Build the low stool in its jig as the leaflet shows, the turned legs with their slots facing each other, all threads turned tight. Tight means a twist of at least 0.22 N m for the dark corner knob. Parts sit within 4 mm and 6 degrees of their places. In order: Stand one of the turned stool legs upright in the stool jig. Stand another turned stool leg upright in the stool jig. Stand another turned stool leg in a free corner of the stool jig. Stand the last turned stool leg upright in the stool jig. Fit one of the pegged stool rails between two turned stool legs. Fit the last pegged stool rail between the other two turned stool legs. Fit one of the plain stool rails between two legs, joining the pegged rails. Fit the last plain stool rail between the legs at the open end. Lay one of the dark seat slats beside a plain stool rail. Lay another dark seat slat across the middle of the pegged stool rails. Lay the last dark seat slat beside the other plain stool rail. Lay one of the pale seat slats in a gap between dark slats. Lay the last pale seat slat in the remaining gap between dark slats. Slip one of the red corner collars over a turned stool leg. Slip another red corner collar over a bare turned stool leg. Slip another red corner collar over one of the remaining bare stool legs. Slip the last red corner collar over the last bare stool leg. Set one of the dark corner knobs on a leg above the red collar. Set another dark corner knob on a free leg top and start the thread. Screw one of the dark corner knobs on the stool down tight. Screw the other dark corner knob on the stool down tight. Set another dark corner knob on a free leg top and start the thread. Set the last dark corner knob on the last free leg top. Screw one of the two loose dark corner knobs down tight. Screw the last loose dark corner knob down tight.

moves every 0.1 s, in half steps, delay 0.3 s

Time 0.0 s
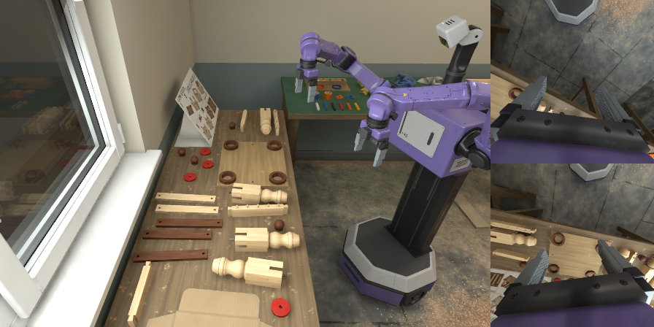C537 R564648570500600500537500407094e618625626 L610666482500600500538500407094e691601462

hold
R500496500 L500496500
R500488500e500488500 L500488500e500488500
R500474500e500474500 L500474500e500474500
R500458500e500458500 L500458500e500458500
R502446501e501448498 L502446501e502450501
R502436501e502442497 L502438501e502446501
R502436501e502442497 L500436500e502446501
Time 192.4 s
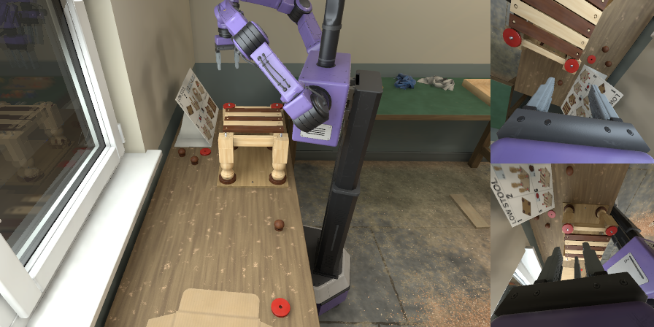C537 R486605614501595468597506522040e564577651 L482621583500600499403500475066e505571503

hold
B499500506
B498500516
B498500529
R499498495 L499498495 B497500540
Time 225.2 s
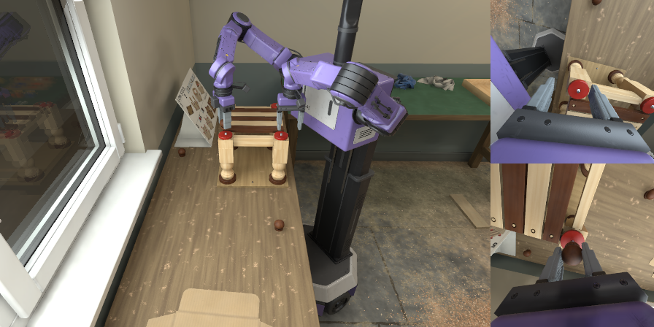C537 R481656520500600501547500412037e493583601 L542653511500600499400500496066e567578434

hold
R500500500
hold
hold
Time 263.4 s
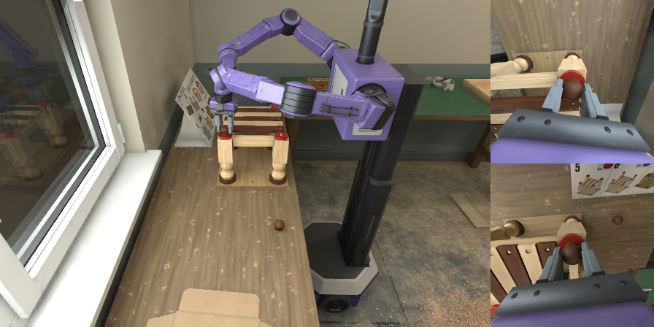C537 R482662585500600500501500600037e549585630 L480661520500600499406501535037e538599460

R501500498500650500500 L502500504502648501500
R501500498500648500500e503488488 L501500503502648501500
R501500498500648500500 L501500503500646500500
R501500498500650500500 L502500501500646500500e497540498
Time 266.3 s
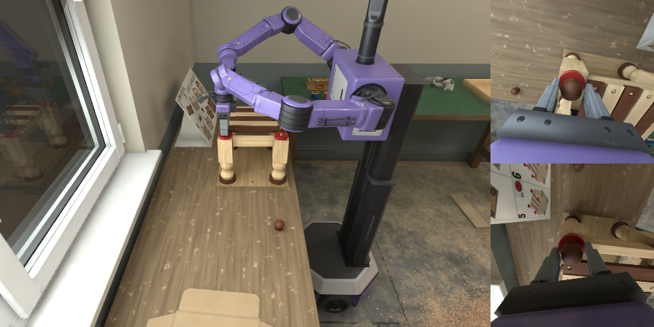C537 R482662585500600500592500539048e549583628 L480662520499600500492500600048e537609458

R500500500498352499500 L500500500500354500500
R500500500498352499500 L500498500500354500500e507464511
R500500500500350500500 L500498500500354500500
R500500500500350500500 L500498500500354500500
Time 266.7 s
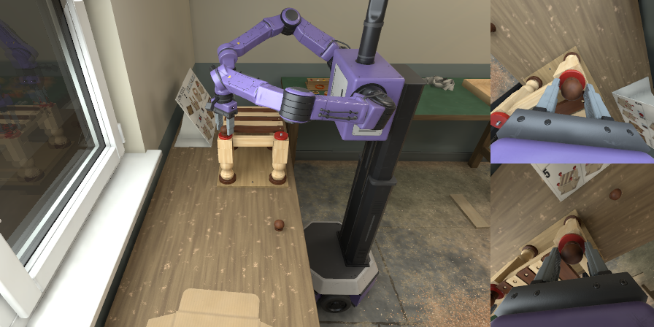C537 R482662585500600500529500596048e549585630 L480662520500600500419500559048e538602459

R500500500500350500500 L501500498500354500500e510460518
R500500500498352499500 L501500498500354500500
R500498500498352499500 L501500498500352500500e512464519
R502500501500352500500 L500498500500352500500
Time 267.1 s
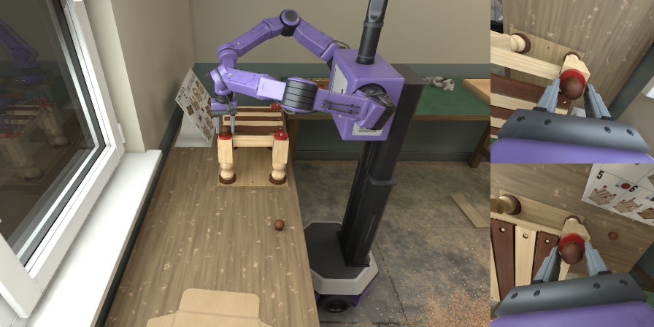C537 R482662585500600500446500584048e549586631 L480662520500600500403500478048e539595462

R502500501500350500500 L500498500502354501500
R503500499500350500500 L502498501502354501500e514462527
R500498500498350499500 L502500501500354500500
R500500500500350500500 L500500500500354500500
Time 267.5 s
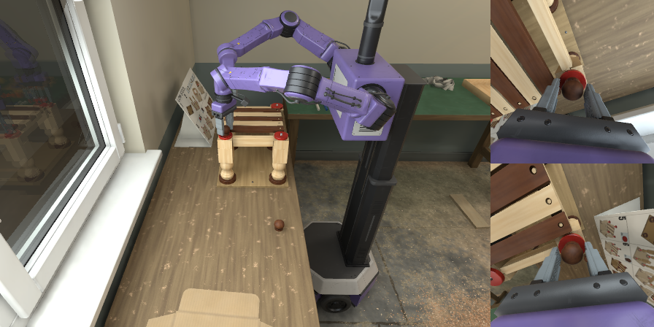C537 R482662585500600500401500513048e548588632 L480662520500600500454500411048e541589465

R498500499500372500500 L498500499500376500500e514470532
R500500500500418500500 L498498499502420501500
R500500500500462500482 L500498500502462501482
L501500498500488500500
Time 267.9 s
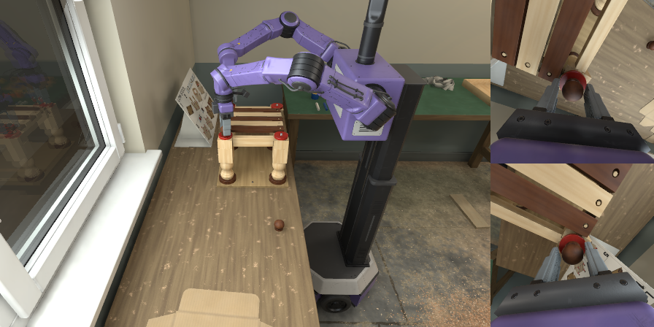C537 R482662585500600500427500432048e548589633 L481662520500600500536500407048e544582471

hold
hold
hold
hold
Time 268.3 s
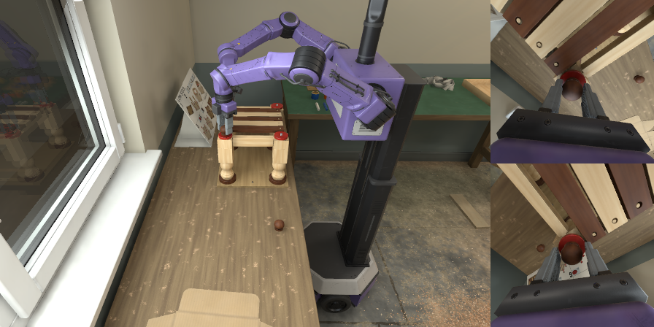C537 R482662585500600500456500410048e548589633 L480662520499600500567501425037e545580473

L500500500500500500490
hold
R501500498500522500500 L500500500500522500500
R501500498500566500500 L502500501500564500500
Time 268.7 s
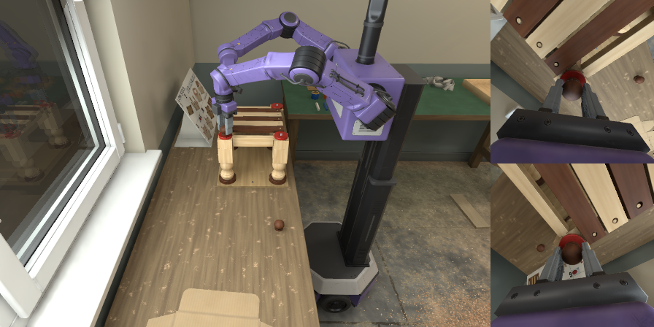C537 R482662585500600500456500410037e548589633 L480662520499600500567501425037e545580473

R500500500500608500490e501492494 L502500501500606500500e485530470
R500500500500632500500 L500500500498630499500
R501500498500640500500 L500500500498638499500
R501500498500642500500 L500500500500640500500e484540469
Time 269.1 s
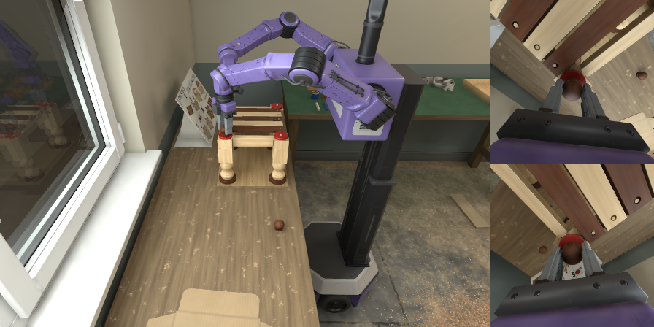C537 R482662585500600500444500417037e548589633 L480662520499600500557500418037e545580472

R501500498500644500500 L500500500500640500500
R501500498500644500500 L500500500500640500500e486542473
R501500498500644500500 L500500500500642500500
R501500498500644500500 L500500500499642502500e487542478
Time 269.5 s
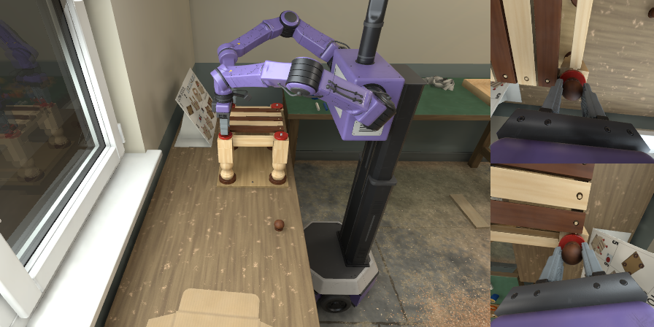C537 R482662585500600500402500481037e549588632 L480662520499600500483500401037e542586467

R501500498500644500500 L500500500499642502500
R501500498500644500500 L500500500499640502500e489542484
R501500498500644500500e501490491 L500500500499640502500
R501500498500646500500 L499500502499640502500
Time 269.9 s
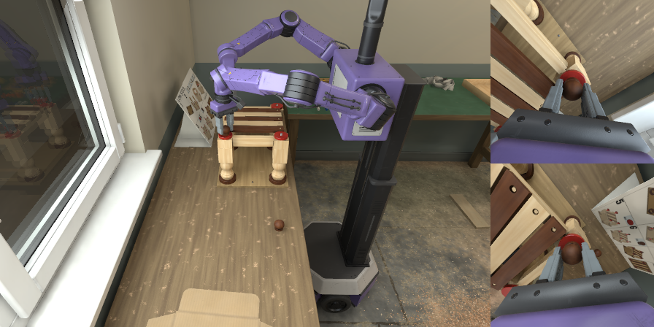C537 R482662585500600500420500560037e549587631 L481662520500600500416500446037e540593462

R501500498500646500500 L499500502501642503500e491542488
R501500498500644500500 L499500502502642501500
R501500498500644500500 L499500502502642501500
R501500498500644500500 L499500502502640501500e495536492
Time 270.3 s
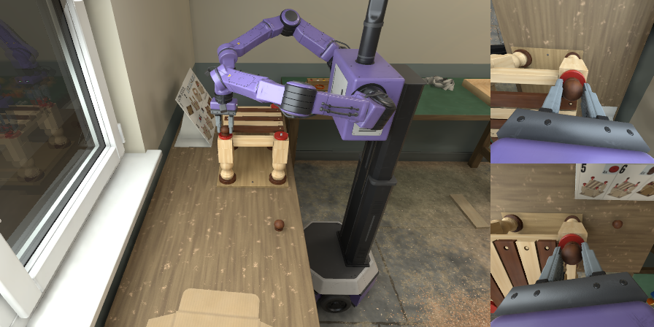C537 R482662585500600500492500600037e549586630 L481662520500600500403501525037e538600460

R501500498500644500500 L501500503502640501500
R501500498500644500500e503488488 L501500503502642501500e495542492
R500500500500644500500 L501500503502642501500
R501500498500644500500 L502500501502642501500e496542495
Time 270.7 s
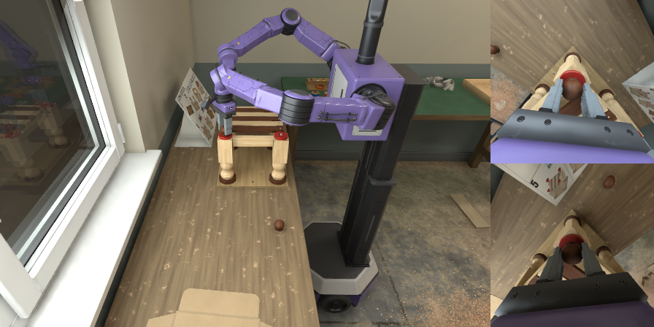C537 R482662585500600500569500572037e549584629 L480662520500600499453501588037e537606459

R501500498500624500500 L502500501501620498500
R501500498500580500500 L501500503500578500500
hold
L501500503500516500500
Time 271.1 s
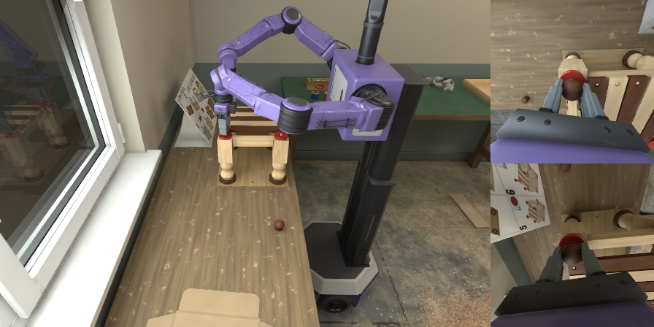C537 R482662585500600500600500497037e550583628 L480662520500600500532501595037e537612458

R500500500500498500500 L500500500500498500500
hold
hold
hold
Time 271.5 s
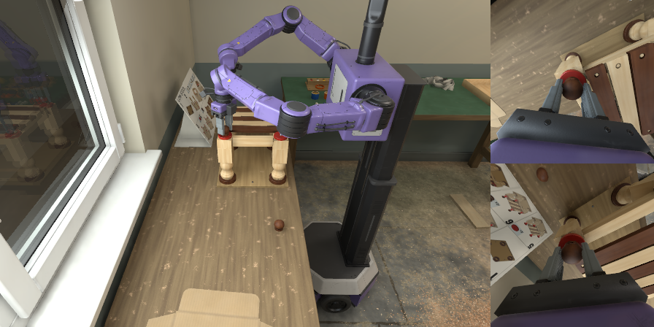C537 R482662585500600501594500465037e550582627 L480662520499600499561501579037e536615458

hold
R500500500500506500500 L500500500500506500500
R500500500500514500500 L500500500500514500500
R500500500500514500500 L500500500500514500500
hold
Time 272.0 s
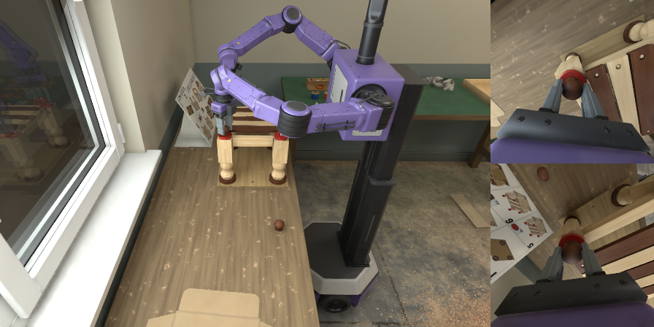C537 R482662585500600500594500466037e550582627 L480662520499600500559501581037e536614458

hold
hold
R500500500500496500500 L500500500500494500500
R500500500500488500500 L500500500500486500500
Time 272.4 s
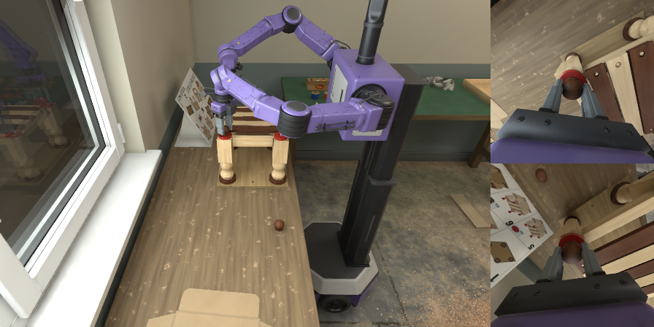C537 R482662585500600500593500463037e550582627 L480662520499600500563501578037e536615458

R500500500500486500500 L500500500500486500500
hold
hold
hold
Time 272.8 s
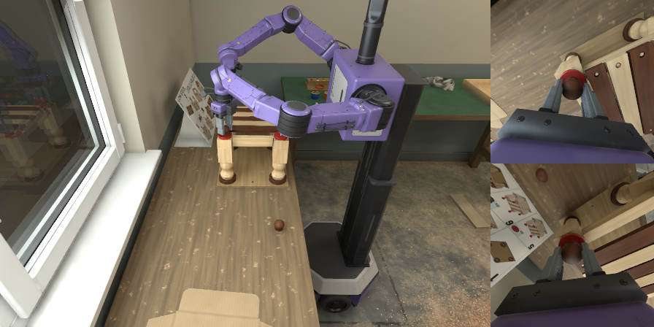C537 R482662585500600501594500465037e550582627 L480662520499600500561501579037e536614458

hold
R500500500500500500515 L501500498500498500515
hold
hold
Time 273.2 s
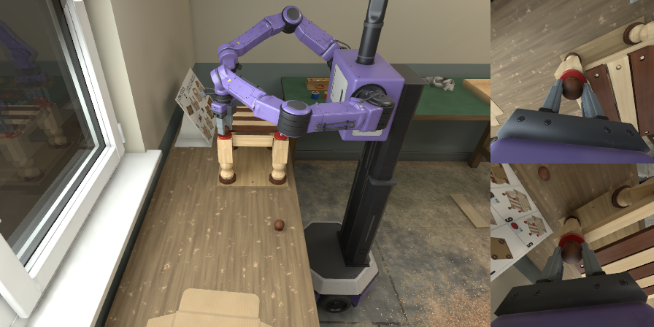C537 R482662585500600501595500468037e550582627 L480662520499600500558501582037e536614458

L500498500
R500498500
hold
R500490500 L500488500
R500474500 L500468500
R498452499 L501450498500488500500e502474504
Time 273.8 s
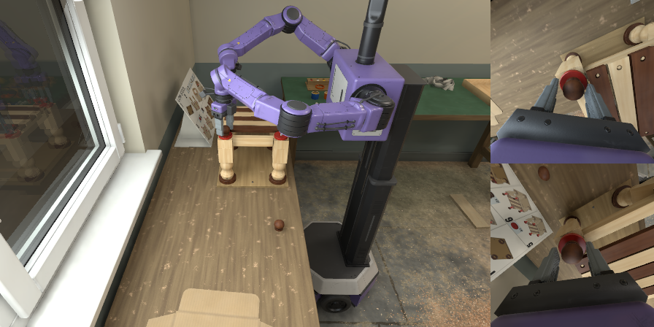C537 R482662585500600501595500468052e550582627 L480662520499600500557501582052e537614458

R496430500 L502440497500470500500e502468504
R488424500500502500500 L505448496500450500500
R481434500 L505466496500438500500
R481456500500502500500 L503484495500430500500
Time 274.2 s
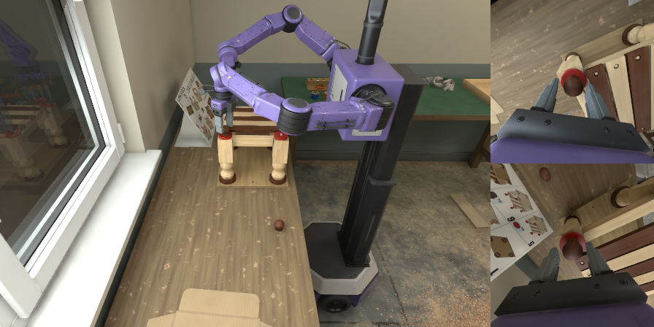C537 R482659585500600501595500468052e551581627 L480658520499600500556501583052e537611458

R488476500500502500500 L501492494500428500500
L501496494500428500500
L503496495500428500500e508482495
R500500500 L506496494500428500500
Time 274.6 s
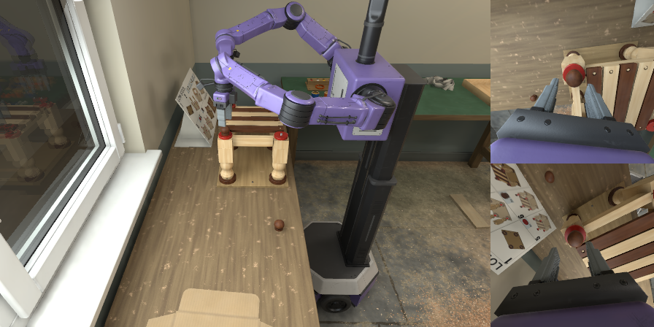C537 R479648585500600500595500467052e552578625 L481651519499600500526501596052e538606458

R500500500 L506496494500428500500
L503494495500428500500
L503496495502428501500
L503496495502428501500e508480495
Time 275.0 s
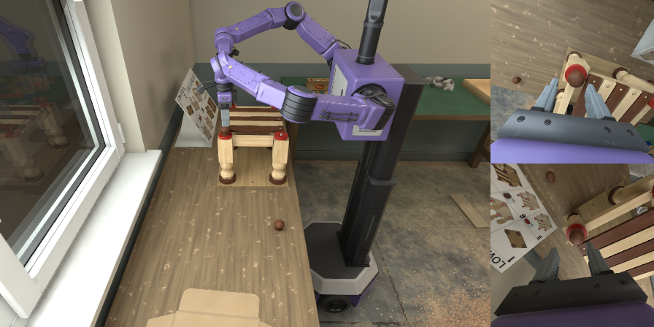C537 R479646585500600500594500467052e552578624 L481650518500600499484501599052e539602457

L504496493500428500500
L505498491501428498500
L508498491500428500500
L509500489500426500500e512480491
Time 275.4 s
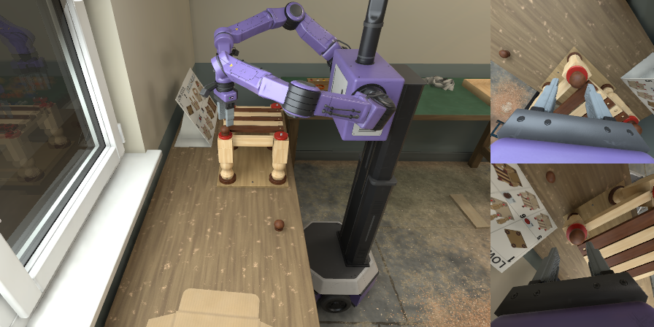C537 R478646585500600500594500467052e552578624 L482649517499600500445500583052e540597457

L513500487500426500500e512482488
L517504484500428500500
L519504484500428500500
L521508480500428500500
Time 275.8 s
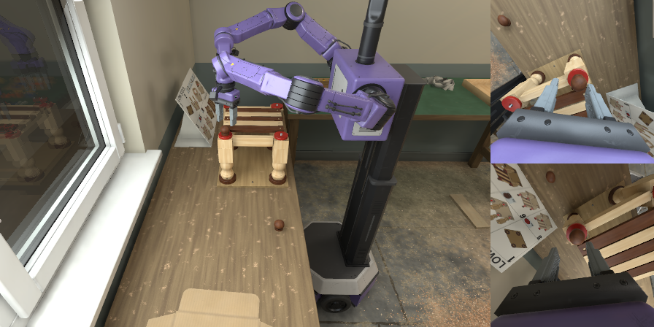C537 R479647585500600500594500467052e552578624 L483649516499600499415500553052e542593456

L522508478500428500500
L526510476500428500503e521480477
L529512475501428498500e522482476
L529514475501428498500e523482477
